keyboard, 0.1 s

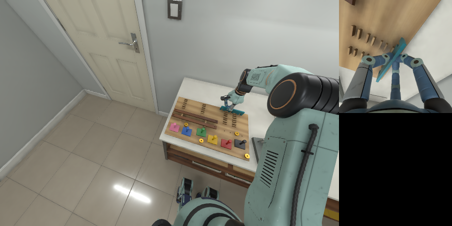R 397 623 442, 1 100 1, 32 -1 95, 2, tips 0 -13 146, 4 5 145, -7 5 144. Base. Head 19 58. Camera 1473, 0 84 54, 100 0 0

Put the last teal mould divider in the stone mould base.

> d1 r16 z15
